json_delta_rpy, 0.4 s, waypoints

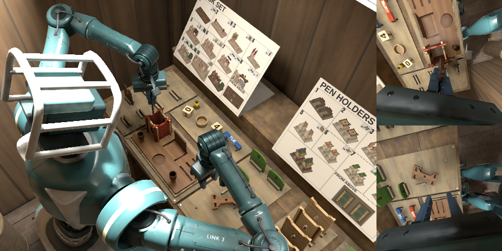R 321 -196 159, 0 0 -100, -100 5 0, 36. L 384 161 185, 0 0 -100, -82 58 0, 6. Base. Camera -95 -573 1191, 40 45 -80, 74 -67 -1

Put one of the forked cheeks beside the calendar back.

{"right": {"position": {"x": 0.2, "y": 0.1, "z": -0.4}}, "left": {"position": {"x": -6.6, "y": -103.9, "z": 2.6}, "rotation": {"roll": -0.4, "pitch": 0.1, "yaw": -39.7}, "grip": 0.00}, "base": {"forward": -0.2, "left": 0.0, "turn_left": 0.0}}
